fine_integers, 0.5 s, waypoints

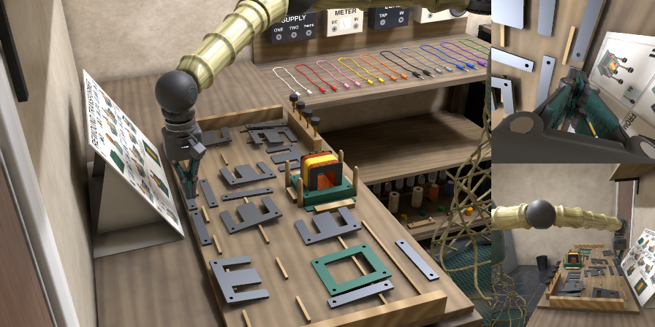R 975 -227 72, 0 1 -100, 97 -24 0, 0. Camera 1353 738 728, -41 -76 -51, -86 50 -5
97482,-22714,7160,-24727,-19282,-37,0

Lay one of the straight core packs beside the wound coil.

97285,-22778,3975,-24731,-19286,-42,21
